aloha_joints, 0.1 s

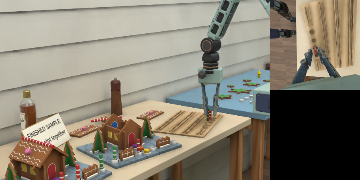R joints 36 43 16 115 -25 26 -110, 430 -171 65, 0 0 -100, 95 31 0, 25. Torso joints 450. Base. Camera -417 1389 549, 61 -76 -22, -78 -62 -3
[0.630, 0.745, 0.271, 2.004, -0.432, 0.453, -1.916, 0.18, 0.450, 0.000, 0.000, 0.000]

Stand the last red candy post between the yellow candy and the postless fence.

[0.630, 0.745, 0.271, 2.003, -0.432, 0.453, -1.916, 0.05, 0.450, 0.000, 0.000, 0.000]
